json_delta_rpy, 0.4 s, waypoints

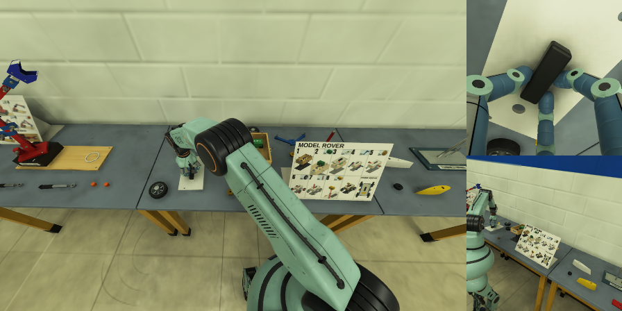R 509 393 72, 1 0 -100, 1 100 0, 22, tips 0 -23 147, 13 11 145, -14 11 145. Base. Camera 43 205 767, 62 -4 -78, -7 -100 0

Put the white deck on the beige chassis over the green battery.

{"arm": {"position": {"x": 4.3, "y": -22.0, "z": 27.0}, "rotation": {"roll": 0.0, "pitch": 0.5, "yaw": -9.0}, "grip": 0.06, "thumb": {"thumb_x": 0.0, "thumb_y": 9.8, "thumb_z": -4.3}, "index": {"index_x": -3.8, "index_y": -6.7, "index_z": -2.8}, "middle": {"middle_x": 2.0, "middle_y": -6.0, "middle_z": -1.0}}, "base": {"forward": -0.1, "left": 0.0, "turn_left": 0.0}}
